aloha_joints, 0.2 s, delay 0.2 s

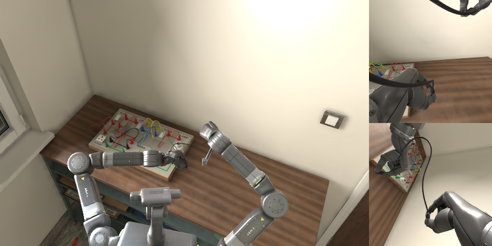R joints 144 38 -90 93 91 -72 -13, 558 -136 1200, 60 -32 -73, 49 87 2, 2, tips 13 34 125, 18 56 126, 7 46 63, -11 43 56, -22 42 51. L joints 124 37 -92 115 79 -54 96, 493 -21 1017, -5 -59 -80, -100 7 1, 0, tips 15 -37 124, 16 -59 125, 7 -45 63, -10 -43 56, -22 -42 51. Torso joints 167. Base. Camera -447 -196 2364, 67 13 -74, 21 -98 2
[2.167, 0.647, -1.611, 1.999, 1.382, -0.941, 1.681, 0.00, 0.015, -0.037, 0.124, 0.016, -0.059, 0.125, 0.007, -0.045, 0.063, -0.010, -0.043, 0.056, -0.022, -0.042, 0.051, 2.512, 0.655, -1.564, 1.623, 1.580, -1.257, -0.233, 0.02, 0.013, 0.034, 0.125, 0.018, 0.056, 0.126, 0.007, 0.046, 0.063, -0.011, 0.043, 0.056, -0.022, 0.042, 0.051, 0.167, 0.000, 0.000, 0.000]

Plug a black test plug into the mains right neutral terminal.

[2.157, 0.698, -1.543, 1.877, 1.608, -0.932, 1.347, 0.00, 0.018, -0.063, 0.112, 0.021, -0.034, 0.113, 0.007, -0.045, 0.063, -0.010, -0.043, 0.056, -0.021, -0.041, 0.051, 2.524, 0.574, -1.647, 1.536, 1.562, -1.353, 0.043, 0.00, 0.016, 0.048, 0.120, 0.018, 0.042, 0.121, 0.007, 0.046, 0.063, -0.011, 0.043, 0.055, -0.022, 0.042, 0.051, 0.167, 0.000, 0.000, 0.000]
